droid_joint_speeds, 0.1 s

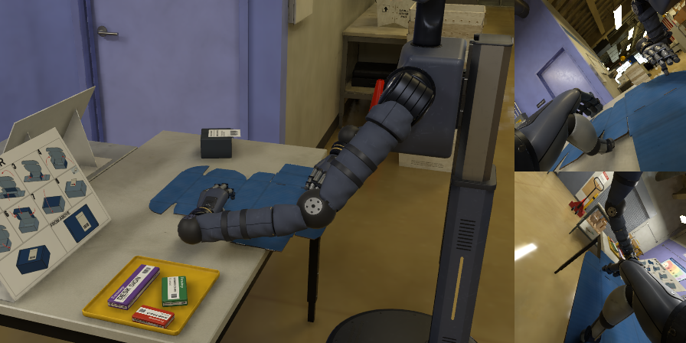R joints 0 29 -48 129 38 -51 -35, 293 39 788, 24 31 -92, 7 94 33, 96, tips 15 -20 119, 21 112 121, 4 114 121, -13 115 117, -28 112 97. L joints 31 30 -15 49 120 -97 -102, 523 229 806, 3 -77 -64, -2 64 -77, 61, tips 15 -9 124, 21 -84 125, 4 -85 125, -13 -85 122, -27 -88 109. Torso joints 666. Base. Camera -48 1661 1572, 30 -87 -39, -95 -32 1

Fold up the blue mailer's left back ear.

[0.00, 0.02, -0.01, -0.05, 0.04, 0.06, -0.04, 0.00, 0.000, 0.000, 0.000, 0.000, 0.000, 0.000, 0.000, 0.000, 0.000, 0.000, 0.000, 0.000, 0.000, 0.000, 0.000, -0.10, -0.07, 0.00, 0.22, -0.03, 0.16, 0.10, 0.37, 0.000, 0.000, 0.000, 0.000, 0.000, 0.000, 0.000, 0.000, 0.000, 0.000, 0.000, 0.000, 0.000, 0.000, 0.000, 0.000, 0.000, 0.000, 0.00]
